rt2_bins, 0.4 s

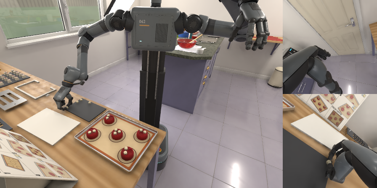R 423 -490 6, 0 1 -100, 91 -42 0, 2, tips 17 32 107, 25 56 109, 6 44 70, -13 40 62. L 440 358 445, 0 -2 -100, -97 -24 0, 96, tips 17 13 122, 29 -106 123, 6 -107 125, -18 -107 121. Base. Camera 1081 56 572, -84 -11 -53, -14 99 2

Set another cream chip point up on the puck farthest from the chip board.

0 131 133 151 128 128 130 255 128 128 128 128 128 128 128 128 125 128 128 126 128 128 128 128 128 128 0 128 128 128 128 128 128 128 128 128 128 128 128 128 128 128
